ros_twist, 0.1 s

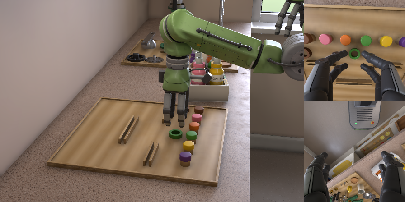R 356 -156 220, 0 0 -100, 0 100 0, 126, tips 18 -74 147, 18 74 147, -18 74 147, -18 -74 147. L 345 396 64, 0 -1 -100, -61 79 -1, 33, tips 19 24 146, 18 -24 146, -18 -24 147, -18 25 147. Base. Camera -438 1155 591, 70 -60 -40, -65 -76 0

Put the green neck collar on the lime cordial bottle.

right_twist: {linear: {x: 0.000, y: 0.000, z: 0.000}, angular: {x: 0.00, y: 0.00, z: 0.00}}
right_gripper: {position: 0.126}
right_thumb: {thumb_x: 0.000, thumb_y: 0.000, thumb_z: 0.000}
right_index: {index_x: 0.000, index_y: 0.000, index_z: 0.000}
right_middle: {middle_x: 0.000, middle_y: 0.000, middle_z: 0.000}
right_ring: {ring_x: 0.000, ring_y: 0.000, ring_z: 0.000}
left_twist: {linear: {x: -0.004, y: -0.003, z: -0.009}, angular: {x: 0.00, y: 0.00, z: 0.00}}
left_gripper: {position: 0.033}
left_thumb: {thumb_x: 0.000, thumb_y: 0.000, thumb_z: 0.000}
left_index: {index_x: 0.000, index_y: 0.000, index_z: 0.000}
left_middle: {middle_x: 0.000, middle_y: 0.000, middle_z: 0.000}
left_ring: {ring_x: 0.000, ring_y: 0.000, ring_z: 0.000}
cmd_vel: {linear: {x: 0.000, y: 0.000}, angular: {z: 0.00}}
